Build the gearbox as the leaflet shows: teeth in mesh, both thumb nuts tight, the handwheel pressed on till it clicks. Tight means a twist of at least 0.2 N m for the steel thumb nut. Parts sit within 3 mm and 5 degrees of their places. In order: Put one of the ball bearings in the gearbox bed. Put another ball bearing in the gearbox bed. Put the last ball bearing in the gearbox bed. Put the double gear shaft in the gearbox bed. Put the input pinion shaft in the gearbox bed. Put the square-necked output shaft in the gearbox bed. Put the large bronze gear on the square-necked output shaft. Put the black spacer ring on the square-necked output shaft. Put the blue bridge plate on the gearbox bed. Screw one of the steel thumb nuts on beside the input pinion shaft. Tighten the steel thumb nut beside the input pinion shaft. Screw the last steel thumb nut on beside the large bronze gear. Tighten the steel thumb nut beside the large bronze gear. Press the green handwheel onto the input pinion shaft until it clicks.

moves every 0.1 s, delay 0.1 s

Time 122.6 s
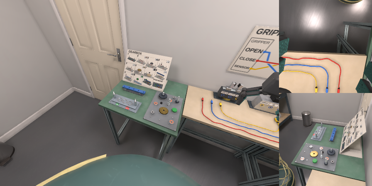C544 R616585314500600499422501563112e577454228

hold
B500500505
B500500518
R499500501 B500500535
B500500550
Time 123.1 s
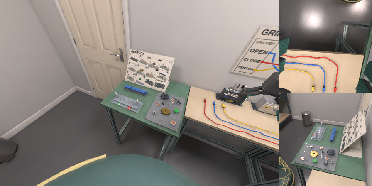C544 R616585315500600499422500563112e577454228

R498500503 B500500560
B500500565
B500500565
B500500560
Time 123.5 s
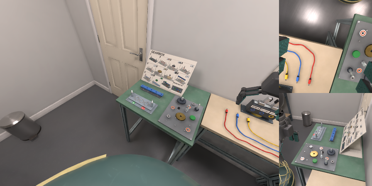C544 R616585315500600499422501563112e577454228

B500500550
B500500536
B500500518
R501500498
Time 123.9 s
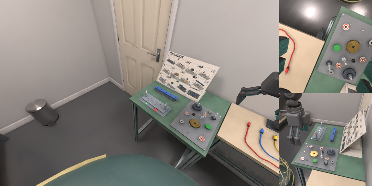C544 R616585315500600499422501563112e576454228

R501500497
hold
hold
R496504505500499500460
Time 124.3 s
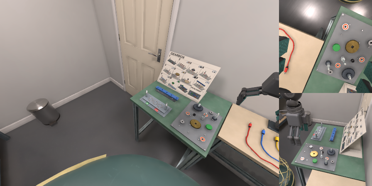C544 R616585314500600499422501563112e577454228

R494510509500497500460
R490517515500492500460
R487522520500487500460
R486523521500484500471
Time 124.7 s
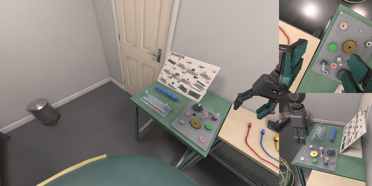C544 R612592320500600499416501554057e579457235

R486522521500482500500
R486521520501481500500
R486522520501481500500
R486522520501481500500
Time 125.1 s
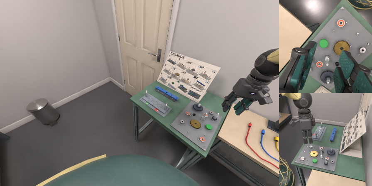C544 R606602329500600499404501528040e585462244

R486522521501482500500
R486522520500482500500
R486522520500481500500
R487522520501481500500
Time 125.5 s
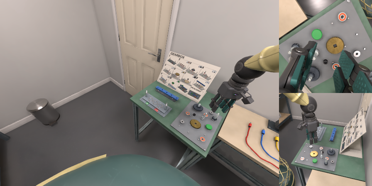C544 R600612338500600498400500500040e590469254

R487522519501482500500
R487523518501482500500
R487523519501481499500
R487524519500481500500
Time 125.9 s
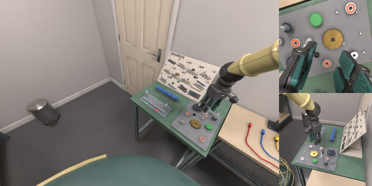C544 R595622347501600499404501472040e594476264

R487524518500482500500
R489525517501482500500
R489525517501482500500
R489526516501482500500
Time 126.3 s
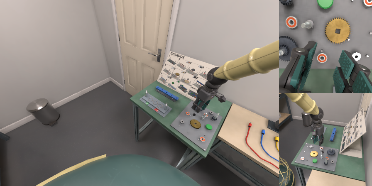C544 R590633354501600499415500447040e597486274

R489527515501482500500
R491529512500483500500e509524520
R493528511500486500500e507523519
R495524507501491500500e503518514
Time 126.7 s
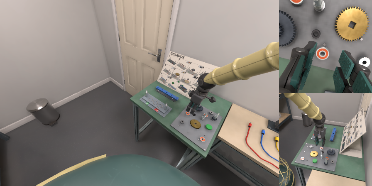C544 R586645360500600499431500428040e600496283

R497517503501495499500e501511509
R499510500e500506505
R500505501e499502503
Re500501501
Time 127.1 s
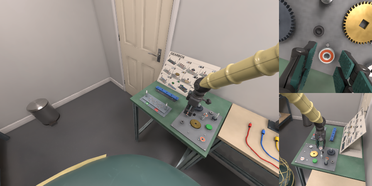C544 R585650361501600500434501424040e601499286

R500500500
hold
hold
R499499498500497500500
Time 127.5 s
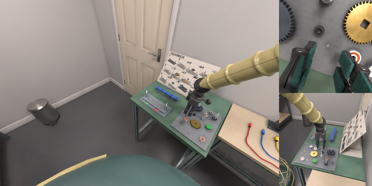C544 R585651361501600500434501425040e601500286

R498498496500494500500
R497497495500490500500
R497496494500487500500
R496497493500484500500
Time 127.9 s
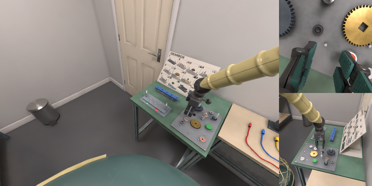C544 R584649359501600500446501416040e603499284

R496497493500482500500
R496497493500481500500
R496497493500481500500
R496498493500481500500
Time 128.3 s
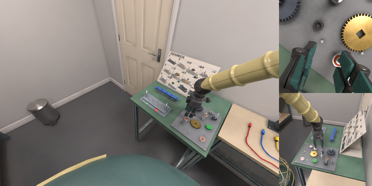C544 R583648356501600501471501404040e607499281

R496498493500481500500
R496498492500481500500
R496499492500481500500
R496500493500481500500
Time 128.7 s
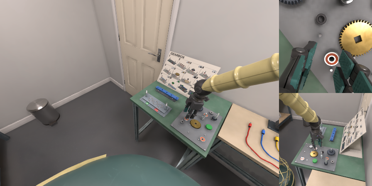C544 R581648353500600501500501400040e612500278

R496502494499481500500
R497504494499483500500
R498506496500485500500
R499506498500489500500
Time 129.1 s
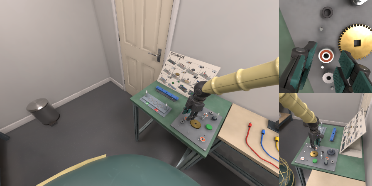C544 R580649350500600501526500403040e616502277

R499505499500493500500
R499504500500496500500
R500503500
R500502500
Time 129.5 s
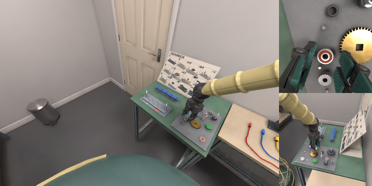C544 R580651350500600500533500405040e617504277

hold
hold
hold
R500500500500500500467
hold
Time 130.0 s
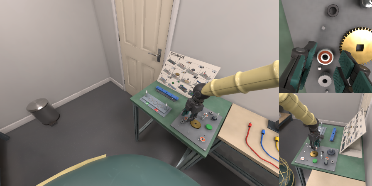C544 R580651350500600500532500405040e617504277

hold
hold
hold
hold
R499502500
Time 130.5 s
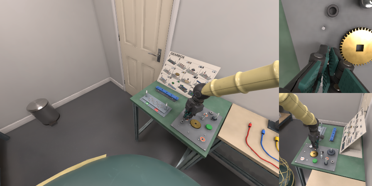C544 R580651350500600500532500405004e617504277

R499506500
R499508500
R500508500
R500506500
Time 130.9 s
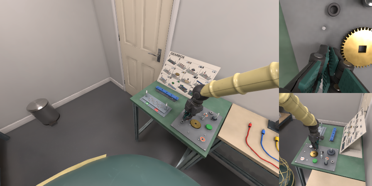C544 R580654350500600500532500405004e616506279

Re503504500
R499502502
R497502505
R495502507
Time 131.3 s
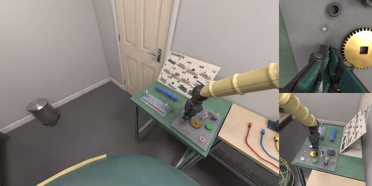C544 R579655351500600500532500405004e617507280

R494502508
R496502507
hold
R500499501
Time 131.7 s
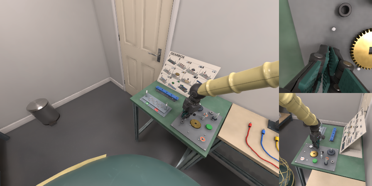C544 R577655354500600500532500405004e616508281

R500495500
R499492500
R499490500
R500493500
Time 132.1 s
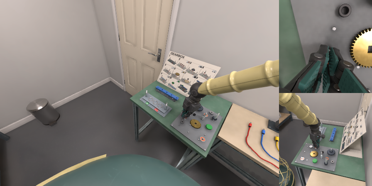C544 R577652353500600500532500405004e616506280

R501497500
hold
hold
hold
R499500500500500500536
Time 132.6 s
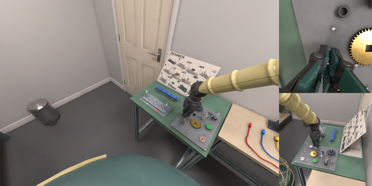C544 R578651353500600500532500405004e616506279

hold
hold
hold
hold
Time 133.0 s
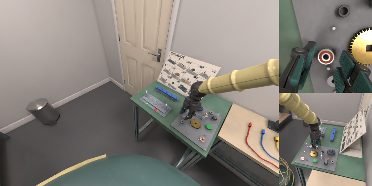C544 R577651353500600500532500405040e616506280

hold
R500499500500499500500
R500498500500496500500
R500497500500492500500
R500497500500488500500
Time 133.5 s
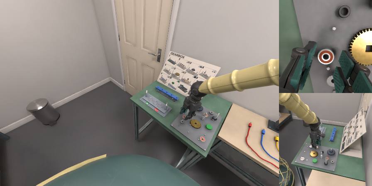C544 R578651353500600500536500407040e617506279

R500498500500486500500
R500500499500486500500
R500501499500488500500
R500502500500491500500
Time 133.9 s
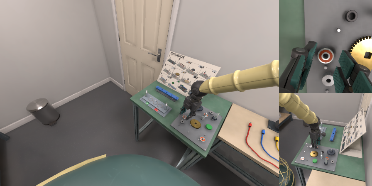C544 R578650353500600500554500416040e620508278

R499502500500495500500
R499503500500498500500
hold
R500501500
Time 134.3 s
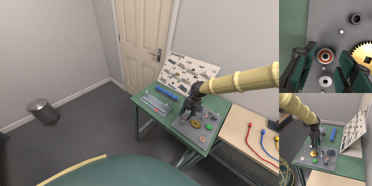C544 R577651353500600500560500420040e621509278

hold
hold
R499505501
R499510501
R500511501
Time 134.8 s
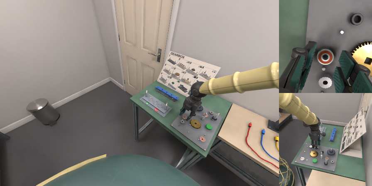C544 R577653354500600500560500420040e621511280

R501508500
Re503504501
hold
hold
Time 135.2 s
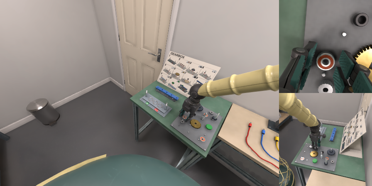C544 R578656353500600500560500420040e621512280

hold
R499500500500500500460
hold
hold
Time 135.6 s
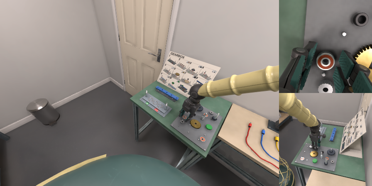C544 R577656353500600500560500420028e621512280

hold
R500499500
R500493500
R500484500
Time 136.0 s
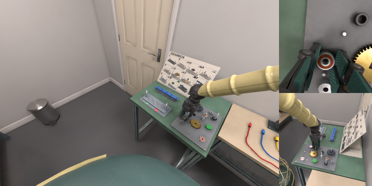C544 R577655353500600500560500420027e621512280

R499469500
R497459501500502500500
R490460507500508500500
R481469513500514500500
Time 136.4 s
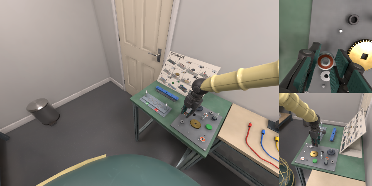C544 R577642354500600501557501418027e619503274

R476480518499517500500e478489510
R474487519499518500500e476493514
R474492519500519500500e472493517
R473494519501520500500
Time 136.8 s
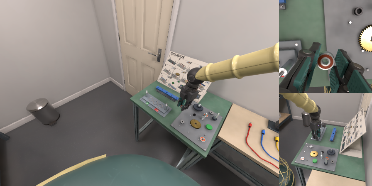C544 R567633361500600500535500406027e608499279

R471496520501520501500
R470498520500519501500
R472500520500519500500
R472500520500519500500
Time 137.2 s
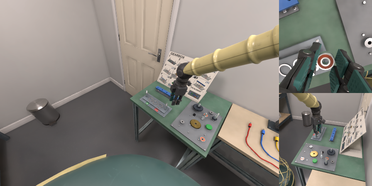C544 R554632370500600500505500400027e594498288

R472501520500519500500
R472501520501519500500
R472503520501519500500
R472504520500519501500
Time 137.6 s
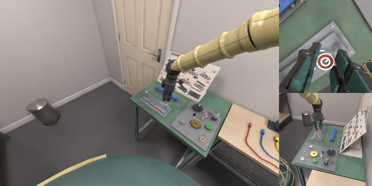C544 R542633379500600500476500403027e579498295

R472506519500519501500e477511516
R473507519500519500500e487517516
R474509519500519500500e494522517
R476513518501519500500e497526518
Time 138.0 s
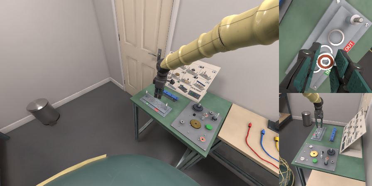C544 R530635388501600500449500414027e572506303

R478520516501517500500e500530519
R482525513501514500500e503532518
R489524508500509501500e509530514
R497519502e513524509
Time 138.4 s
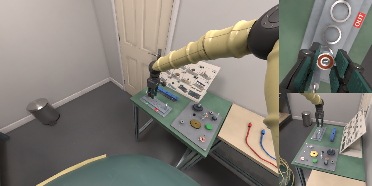C544 R522644394501600500431500428027e574519310

R501511500501501500500e513515504
R500505499e509509502
R499502500e505505501
hold
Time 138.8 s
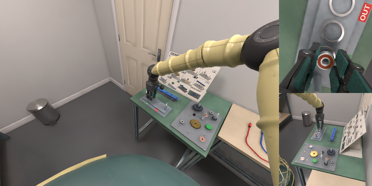C544 R521649394500600500429501429027e578524312

hold
hold
hold
hold
R500501500
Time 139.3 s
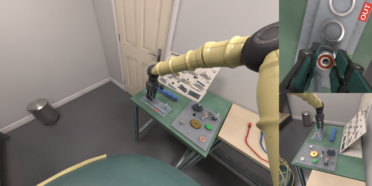C544 R521649394500600500429501429027e578524312

R501502500
R501503500
R500504501
R500505501
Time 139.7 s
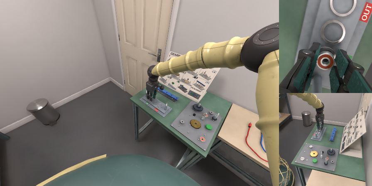C544 R521650395500600500429500429027e578525312

R500505500
R500504500
R500504500
R500503499
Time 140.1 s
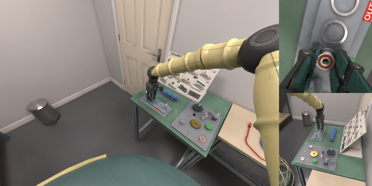C544 R522652395500600500429500429027e577526313

R500502499
R500501500
hold
hold
R500500500500500500514
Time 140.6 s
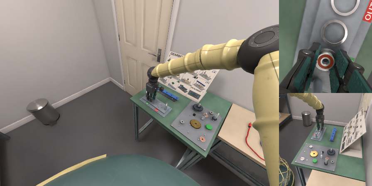C544 R522653395500600500429500429027e577526313

R500500500500500500513
hold
hold
R500497500
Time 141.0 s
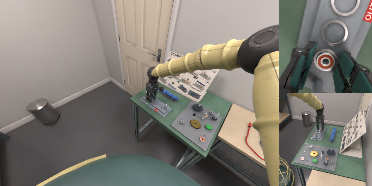C544 R522653395500600500429500429040e577526313

R500490500
R500479499
R501468498500499500500
R508463491500497500500e513478485
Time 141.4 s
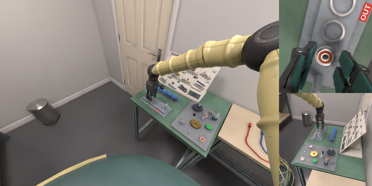C544 R522645394500600500430501429040e578521310

R517467480500494500500e524476479
R527476470500490500500e532477475
R532484464499486500500e537480472
R535491461499485500500e539484471
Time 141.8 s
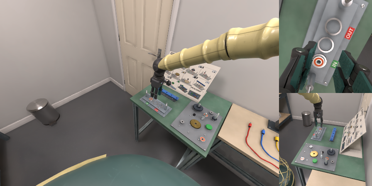C544 R532633383500600501440501420040e590511300

R536496460499485500500e540487471
R536499459499485500500e539490470
R536501459499485500500e538493470
R536502460500484499500e538495469
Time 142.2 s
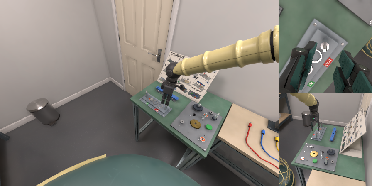C544 R547632365500600501460500408040e607505286

R537503460500484499500
R536504459499485500500
R535503460499485500500e535500465
R535503460499485500500e535502463
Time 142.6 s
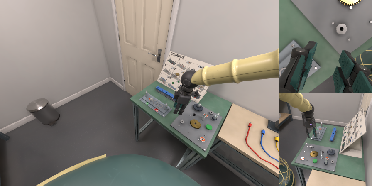C544 R563634348500600501482501402040e623504271

R536504460499485499500e533503462
R535505460499485499500e532504461
R535507461499485500500
R535511462500485500500
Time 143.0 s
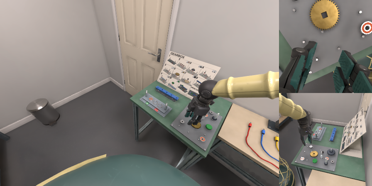C544 R578636330500600501505501400040e637506254

R534516462500485499500e527510463
R529521467499487499500e524514472
R522527475499491500500e517515485
R514526485499495500500e510513496
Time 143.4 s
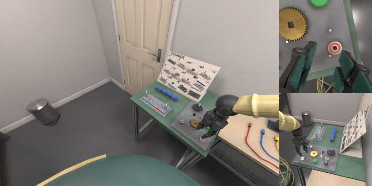C544 R590645316499600501524501403040e647511241

R506520494e504510504
R501513498500500499500e501506507
R500507500
hold
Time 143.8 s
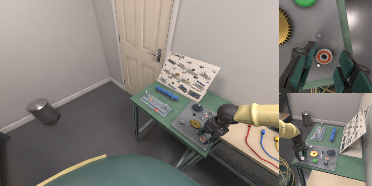C544 R592651314500600500526500403040e649515243

R499501501
hold
hold
hold
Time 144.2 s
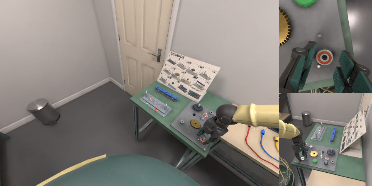C544 R592652314500600500526500403040e649515243

R499504500
R499509501
R499510501
R499508501
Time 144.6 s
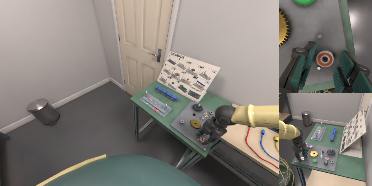C544 R592655315500600500526500403040e648516245

R500504500
hold
hold
hold
R499499500500500500460
